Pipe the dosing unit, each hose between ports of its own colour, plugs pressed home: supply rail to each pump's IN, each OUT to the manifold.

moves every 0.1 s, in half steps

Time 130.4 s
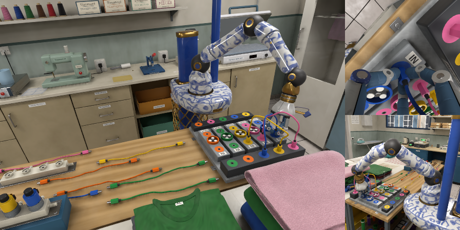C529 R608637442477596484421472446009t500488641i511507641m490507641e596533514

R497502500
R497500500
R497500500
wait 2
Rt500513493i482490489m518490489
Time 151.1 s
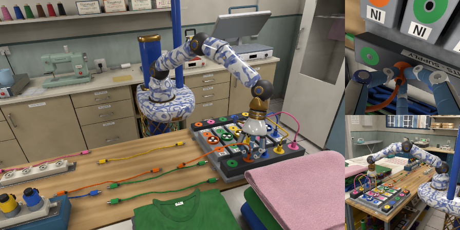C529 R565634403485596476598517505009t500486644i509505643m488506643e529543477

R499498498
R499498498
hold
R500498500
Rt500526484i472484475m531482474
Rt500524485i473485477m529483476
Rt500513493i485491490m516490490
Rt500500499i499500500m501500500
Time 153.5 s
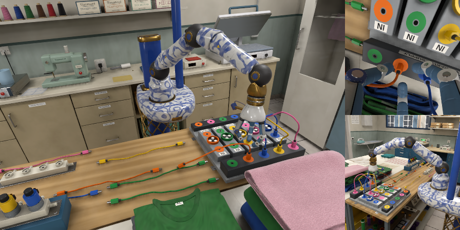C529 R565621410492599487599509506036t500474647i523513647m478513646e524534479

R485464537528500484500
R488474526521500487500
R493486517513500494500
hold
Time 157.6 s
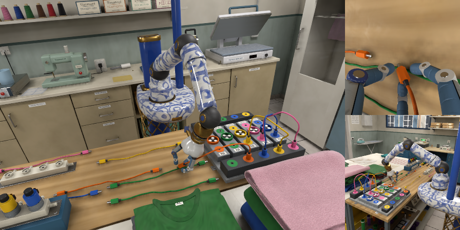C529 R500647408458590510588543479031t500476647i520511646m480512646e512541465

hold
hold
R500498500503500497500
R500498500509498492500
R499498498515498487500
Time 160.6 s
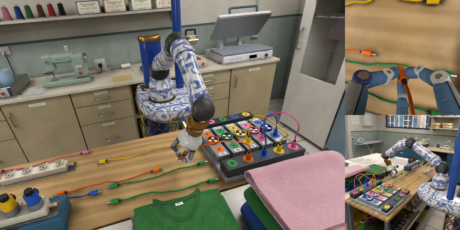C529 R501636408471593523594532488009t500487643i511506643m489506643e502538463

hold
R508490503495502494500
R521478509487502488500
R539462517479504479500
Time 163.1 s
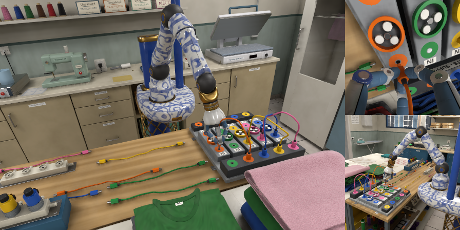C529 R541631422522596481583472452009t500487643i511506643m489506643e500515486

R500516497
R500516500
R500512500
R500508500
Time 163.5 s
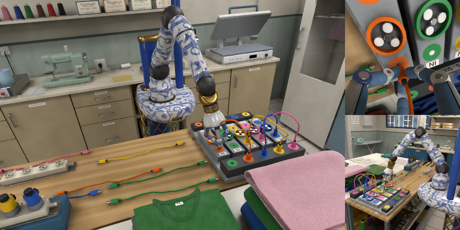C529 R541633422522596482583472452009t500487643i511506643m489506643e500516484

R500510500
hold
hold
hold
R502508499
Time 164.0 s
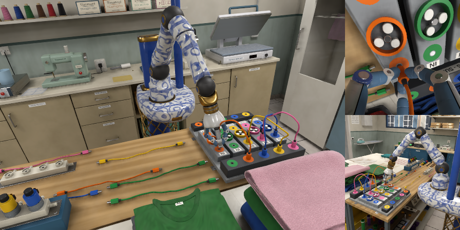C529 R541634422522596482583472452009t500487643i511506643m489507643e500516484

R502510499
R500514500
R500520500
R502524499
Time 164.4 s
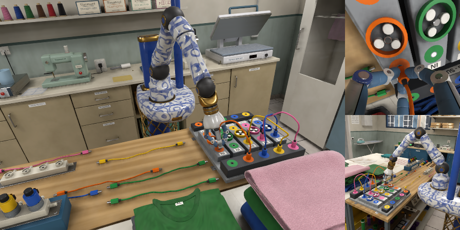C529 R541635422522596482583472452009t500488643i511507643m489507643e500517483

R500526500
R502530499t500527481m533480469
R502534499
R502530499
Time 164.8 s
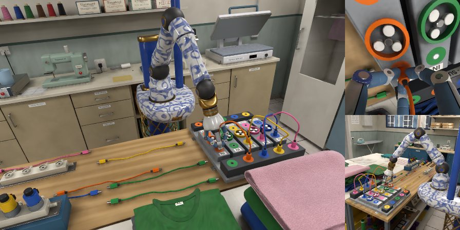C529 R541637422523596481583471452009t500488642i510507642m489507642e500518482

hold
R503530497
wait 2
R503526497
R503522497
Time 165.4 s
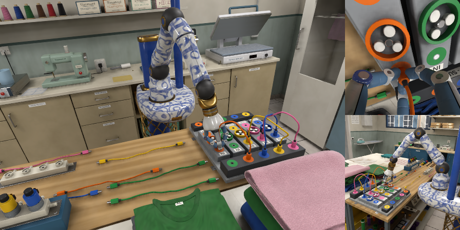C529 R541637422523595481583471452009t500488642i510507642m489507642e500518482

R503514497
R503506497
R503502497
R502500499501500502500
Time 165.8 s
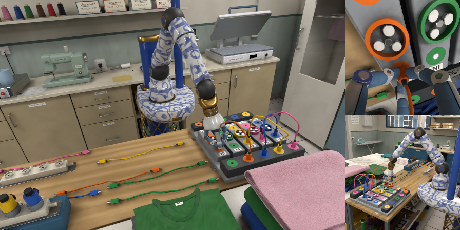C529 R541636422522596482583472452009t500487643i511507642m489506642e500517482

R502500499
hold
R502500499
hold
Rt500522486i474485479m527485479
Rt500508496i490494494m510494494
Rt500499500i500500501m500500501
Ri501500500m499501500
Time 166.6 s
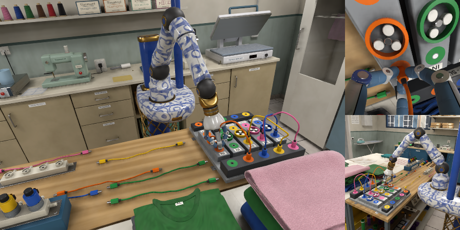C529 R541636422522596482583472452013t500484644i512507643m487507644e500517482

Rt500499500i501501500m499501500
Rt500499499i501501499m499501499
Rt500497500i502502500m498502500
Ri502502500
Rt500498500
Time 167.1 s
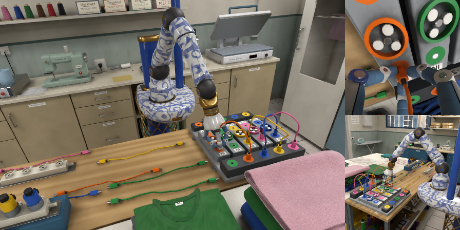C529 R541636422522596482583472452019t500482644i515509643m485509643e501517482

Rt500497501i503502501m496502501
R500498500t500495502i505503502m495503502
R498490501t500495502i506503503m494503502
R495480504t500496501m495502502
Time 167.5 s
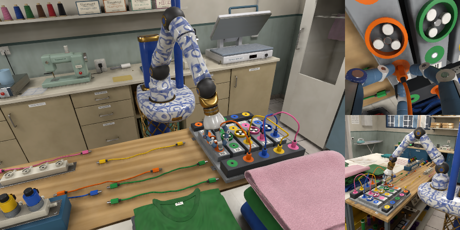C529 R541635422522596482583472452030t500477645i520512645m480511645e500517483

R488464508501500502500t500497501i503501501
R481452511505500506500i502501501m498501501
R475448517512500514500e505478533
R467452520517500520500e512486529
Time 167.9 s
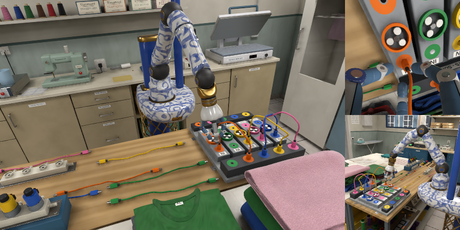C529 R536625425516598487585480450035t500474646i522513646m478512646e499513488

R465450520521500524500e511490522
R466444519521500524500
R475428514516500518500
R487412506508500512500
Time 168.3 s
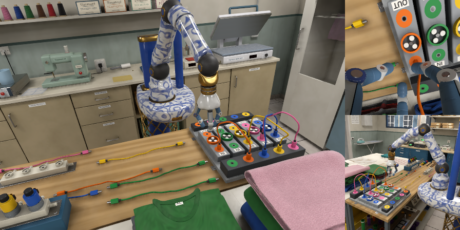C529 R530612429502600499586498449035t500474646i522513647m478512646e500510493

R494400502
R498402501503500503500
R500422500
R502450499
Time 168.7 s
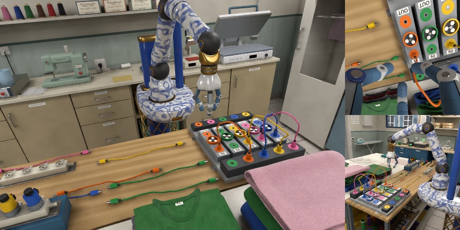C529 R529594429500600500586500449035t500474646i522513647m478512646e496507499

R502474499
hold
hold
hold
B500498500
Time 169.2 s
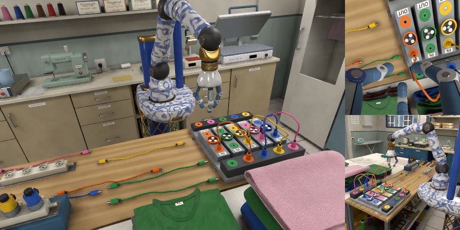C529 R529592429500600500586500449035t500474646i522513647m478512646e496506499

B500491500
B500481500
B500471500
R496500498 B499462499
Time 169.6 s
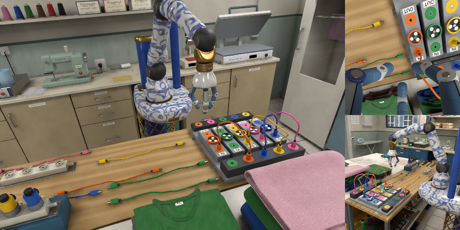C529 R523592427500600500586500449035t500474646i522513647m478512646e489506497

B499455499
B499449499
B499445499
B499442499
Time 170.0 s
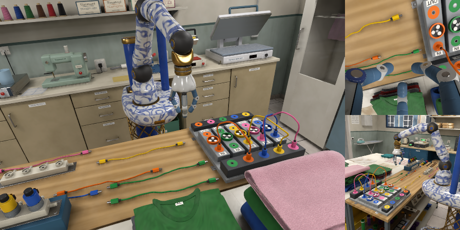C529 R503593421500600500586500449035t500474646i522513647m478512646e469506492

B499442499
B500443500
B500447500
B499452499
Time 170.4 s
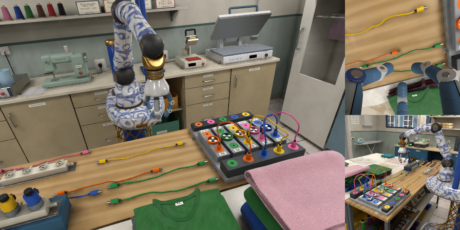C529 R479592415500600500586500449035t500474646i522513647m478512646e446506485

B499459499
B499466499
B500475500
B500485500
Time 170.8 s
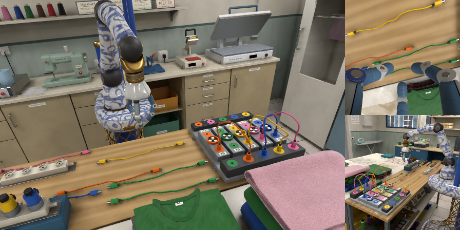C529 R465592411500600500586500448035t500474646i522513647m478512646e432506481

hold
hold
hold
hold
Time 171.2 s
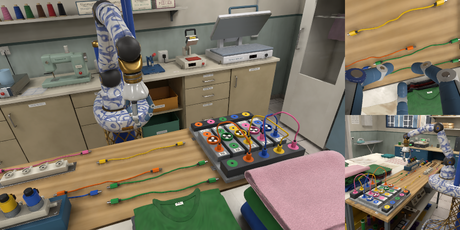C529 R464593411500600500586500448035t500474646i522513647m478512646e431506481

hold
hold
R489508494502502499500t500501500i499499500m501500500
R474518488500504497500t500503500i496498499m504498499
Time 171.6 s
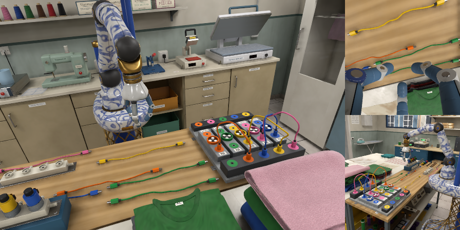C529 R463593410500600500585500448035t500474646i522513647m478512646e431507481

R453534477502506493500t500512496i484491493m516491493
R437546470502508490500t500501499i498499499m502499499
R426556464502510490500t500509496i489493494m511494495
R422560462502510490500t500495503i507504504m493504504
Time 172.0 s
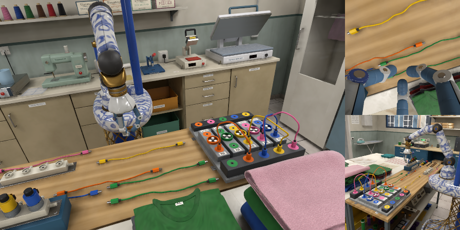C529 R451602404506600502582496443017t500481644i513508643m486508643e428508475

R422560462504510489500
R421560460504510489500t500494503i508505504
R421560460503510492500
R420560463503510492500
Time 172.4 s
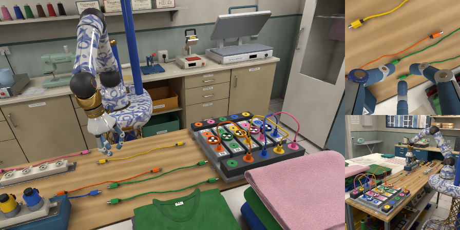C529 R435615396513599504578492438029t500477647i519511647m481511647e422514465

R420560463504510489500
R422560462504510489500
R430562465503510492500
R443562470503508495500
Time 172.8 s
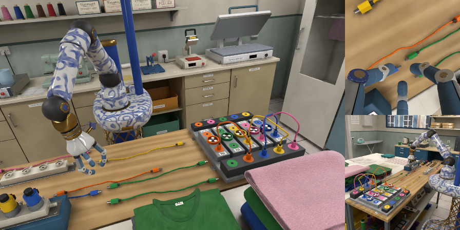C529 R420628388521598507572489432030t500477647i520512647m480511647e414523452

R463560482502504496500
R479558491500502497500
R493546498
R500530500
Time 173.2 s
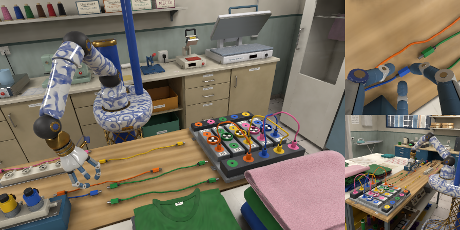C529 R414639386524597507571488430030t500477647i520512647m480511647e410530446

R500514500
hold
hold
hold
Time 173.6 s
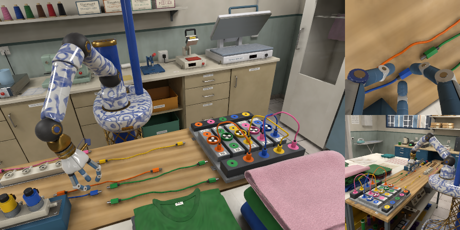C529 R414641386524597507571488430030t500477647i520512647m480511647e410531445

R503504495
R506512489498502501500
R508520482498504501500
R510526478
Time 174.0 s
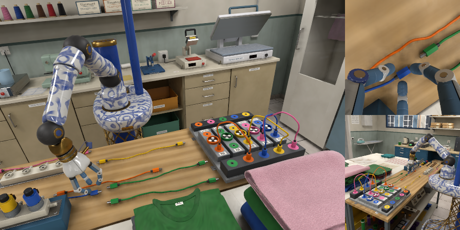C529 R416644383523597506570488429030t500477647i520512647m480511647e411533443

R508528482500502500500
R505524488500502500500
R500516494
R500510497t500504500i497498500m503499500
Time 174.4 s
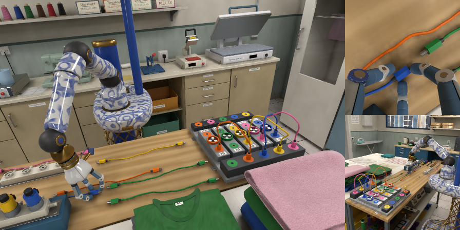C529 R417649381523597506569488429030t500477647i520512647m480511647e411538440

R500508500t500506500i495497500m505497500
R497506500t500506500i499500500
Rt500505500m505497500
R494506500t500501499i496498499m501499499
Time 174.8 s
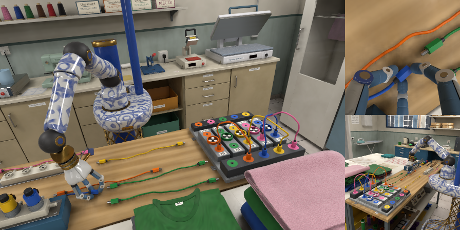C529 R416649381524597506569488429023t500484647i521512647m485509647e411538440

hold
R494506500
hold
hold
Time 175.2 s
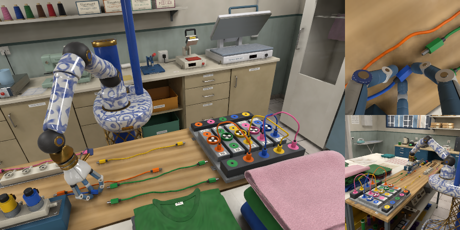C529 R416649381524597506569487429024t500483646i521512647m485509646e410538440

R497506500
R500506500498502501500
R506506500500508497500
R515506503501516492500e504498502
R527504503501524489500e500496503
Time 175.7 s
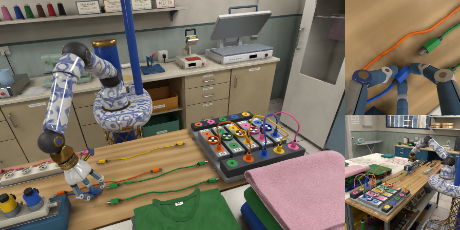C529 R417649381527596505564485425022t500483646i519510647m484509646e410538440

R535504504501528483500i497499499e493494504
R535504504503528479500
R531504505503524473500i499499499
R522506504502516469500
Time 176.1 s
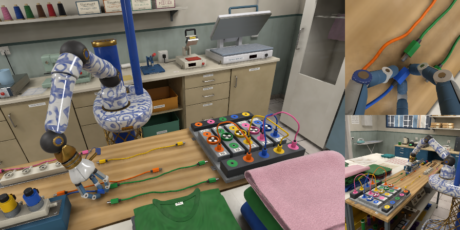C529 R424649381541591500547479414020t500484645i518510647m485508646e407537441

R514506504501508465500
R510506502500504463500
R508506501500502460500
R507508502499500459500
